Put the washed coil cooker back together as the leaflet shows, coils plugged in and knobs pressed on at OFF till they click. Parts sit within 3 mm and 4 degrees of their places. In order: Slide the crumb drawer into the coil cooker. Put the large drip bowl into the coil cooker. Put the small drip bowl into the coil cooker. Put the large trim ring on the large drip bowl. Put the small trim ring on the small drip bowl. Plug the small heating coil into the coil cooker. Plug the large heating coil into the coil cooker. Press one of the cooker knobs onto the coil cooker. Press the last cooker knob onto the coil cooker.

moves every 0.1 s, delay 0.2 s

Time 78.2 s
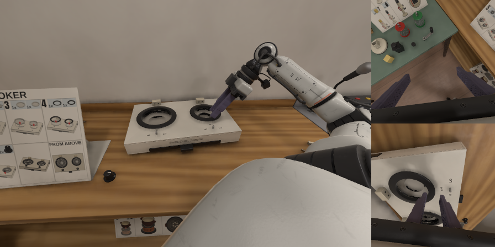C537 R532579369450586505490499401035e606555312 L366530204464593510536504593128e414500134 E452537

R551504488499502492500e514496477
R551505489499502491500e518485472
R552506489498503491500e517480472
R552506489498503491500e515478472
R552506489498503490500e513472473
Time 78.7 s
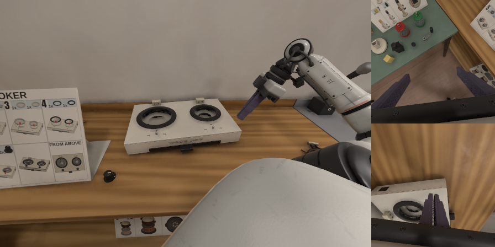C537 R560581363462592505485499401003e615552298 L366531204464593510536504593128e414500134 E452537

R551505489498503489500e511469473
R551504489499503490500e508467473 Le500500500
R552502488499503490500e505474477
R552502488498503490500e503486482
R551503487498503491500e502492485
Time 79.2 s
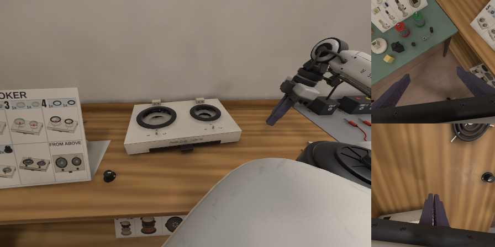C537 R589583357480598504479500402003e620536283 L366530204464593510536504593128e414500134 E452537

R551504487498502491500e502495483
R551505486498502491500e501495487
R550507486498502492500e501496487
R549510487498502494500e501498489
R541512489499502496500e501501491
